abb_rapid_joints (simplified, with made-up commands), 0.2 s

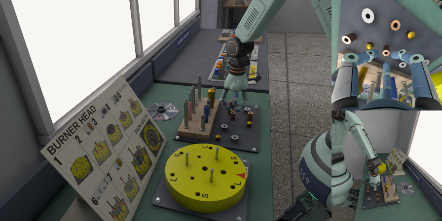R joints 56 22 123 12 32 -131, 211 -335 921, 0 0 -100, 42 91 0, 30, tips 0 -29 145, 17 10 145, -17 10 145. Torso joints 282. Base. Camera 542 529 1448, -5 -86 -51, -99 9 -5
MoveAbsJ [55.8,21.6,123.0,11.7,31.6,-130.8], v10, fine, tool0;
g_MoveTo 29.7;
Set_thumb [0.0,-28.6,145.1];
Set_index [17.2,10.2,144.5];
Set_middle [-17.2,10.2,144.5];
Set_torso [282.0];
Set_base [0.0,0.0,0.0];

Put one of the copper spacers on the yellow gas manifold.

MoveAbsJ [55.7,21.6,123.1,11.6,31.4,-130.6], v10, fine, tool0;
g_MoveTo 1.1;
Set_thumb [0.0,-10.6,138.1];
Set_index [-0.8,-0.8,133.5];
Set_middle [0.8,-0.8,133.5];
Set_base [-0.1,0.3,0.0];
